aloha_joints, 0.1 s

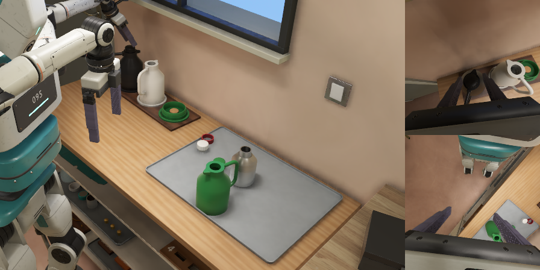R joints 136 17 -99 90 -47 95 -108, 371 -33 434, 0 0 -100, 0 100 0, 128. L joints 84 128 -82 64 -81 67 -16, 64 870 254, 30 37 -88, 77 -64 0, 61. Torso joints 393. Base. Camera 836 -930 1107, -18 80 -58, 97 25 5
[1.468, 2.242, -1.437, 1.113, -1.412, 1.164, -0.272, 0.48, 2.368, 0.292, -1.730, 1.572, -0.813, 1.662, -1.889, 1.00, 0.393, 0.000, 0.000, 0.000]

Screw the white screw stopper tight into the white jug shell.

[1.427, 2.265, -1.401, 1.255, -1.445, 1.171, -0.117, 0.48, 2.368, 0.292, -1.730, 1.571, -0.812, 1.663, -1.889, 1.00, 0.393, 0.000, 0.000, 0.000]
